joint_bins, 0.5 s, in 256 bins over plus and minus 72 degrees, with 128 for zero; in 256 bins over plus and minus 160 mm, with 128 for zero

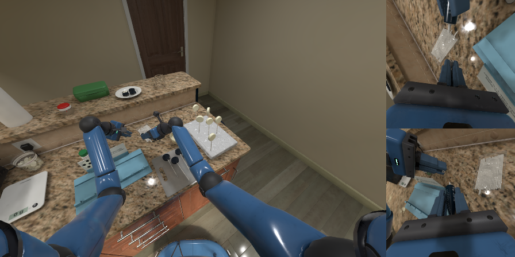R joints -30 43 68 43 -71 155, 625 262 1053, 16 83 -53, 87 -38 -33, 23. L joints 25 33 98 28 -105 57, 647 369 1047, 53 -25 -81, -76 28 -59, 7. Torso joints 663. Base. Camera 113 0 1594, 72 -2 -69, -2 -100 0

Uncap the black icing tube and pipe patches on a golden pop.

131 116 169 80 104 134 56 128 128 128 128 128 128 13 128 128 128 128
